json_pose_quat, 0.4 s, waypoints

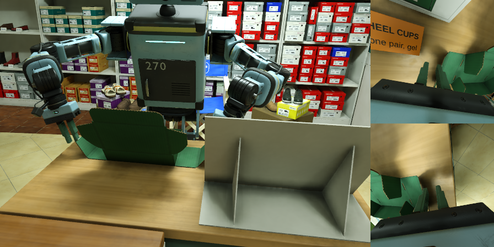R 564 -253 58, 1 30 -96, -2 -95 -30, 20. L 574 248 59, 0 -29 -96, -1 -96 29, 19. Base. Camera 1449 227 494, -92 -9 -37, -11 99 2
{"right": {"position": [0.564, -0.253, 0.058], "rotation": [0.150, -0.989, 0.012, -0.003], "gripper": 0.020}, "left": {"position": [0.574, 0.248, 0.059], "rotation": [0.147, 0.989, -0.006, 0.001], "gripper": 0.019}, "base": [0.000, 0.000, 0.000]}

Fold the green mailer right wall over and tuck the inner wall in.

{"right": {"position": [0.565, -0.207, 0.063], "rotation": [0.234, -0.972, 0.004, -0.005]}, "left": {"position": [0.572, 0.203, 0.063], "rotation": [0.233, 0.972, -0.011, -0.001], "gripper": 0.020}}
